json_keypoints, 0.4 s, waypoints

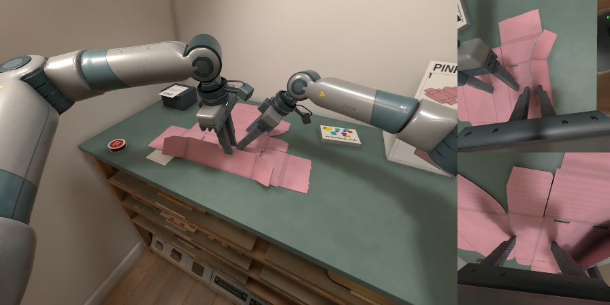R 696 78 19, 11 57 -81, -98 19 0, 94. L 576 108 67, 18 -17 -97, -96 18 -21, 22. Base. Head 12 40. Camera 136 18 423, 75 16 -65, 21 -98 0
{"right": {"points": [683.0, 9.0, 116.9, 752.1, 67.0, 19.4, 640.1, 88.2, 19.3]}, "left": {"points": [554.5, 128.4, 183.3, 555.6, 111.6, 62.6, 596.3, 103.9, 71.5]}, "base": [0.0, 0.0, 0.000], "head": [0.211, 0.700]}

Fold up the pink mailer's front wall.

{"right": {"points": [682.1, 12.1, 104.0, 751.1, 68.9, 5.4, 638.0, 89.9, 5.5]}, "left": {"points": [513.3, 154.2, 230.7, 515.4, 146.1, 109.4, 553.4, 139.0, 116.9]}, "base": [-0.1, 0.1, 0.000]}
